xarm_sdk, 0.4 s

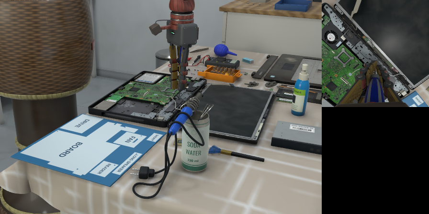R 498 -348 72, 0 0 -100, 44 -90 0, 11. Base. Camera 416 -1443 457, 2 92 -39, 100 -2 1
arm.set_servo_cartesian([498.4, -348.4, 72.1, -180.0, 0.1, 25.9])
arm.set_gripper_position(68)
base.move(0.0, 0.0, 0.0)

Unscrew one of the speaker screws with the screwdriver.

arm.set_servo_cartesian([498.0, -350.1, 72.8, -179.9, 0.3, -28.3])
arm.set_gripper_position(9)
base.move(0.0, -0.1, 0.0)
